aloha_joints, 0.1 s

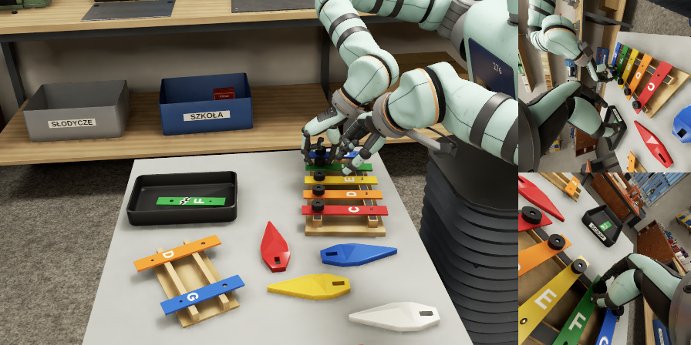R joints 120 34 -95 114 95 -100 150, 484 24 847, 0 0 -100, 99 -13 0, 15, tips 12 19 104, 13 57 105, 6 37 56. L joints 53 95 -22 130 119 -54 -37, 481 211 951, 57 -3 -82, 4 100 0, 23, tips 12 -15 104, 13 -64 105, 6 -37 62. Torso joints 130. Camera 669 954 1395, -6 -85 -52, -100 9 -4
[0.929, 1.657, -0.377, 2.277, 2.078, -0.945, -0.639, 0.28, 0.012, -0.015, 0.104, 0.013, -0.064, 0.105, 0.006, -0.037, 0.062, 2.099, 0.592, -1.654, 1.993, 1.660, -1.745, 2.611, 0.19, 0.012, 0.019, 0.104, 0.013, 0.057, 0.105, 0.006, 0.037, 0.056, 0.130]

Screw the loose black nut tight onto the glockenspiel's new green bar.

[0.936, 1.652, -0.381, 2.278, 2.074, -0.950, -0.631, 0.28, 0.013, -0.015, 0.104, 0.013, -0.064, 0.105, 0.006, -0.037, 0.061, 2.004, 0.682, -1.581, 2.057, 1.493, -1.622, 2.292, 0.23, 0.013, 0.018, 0.104, 0.013, 0.060, 0.105, 0.006, 0.037, 0.061, 0.130]
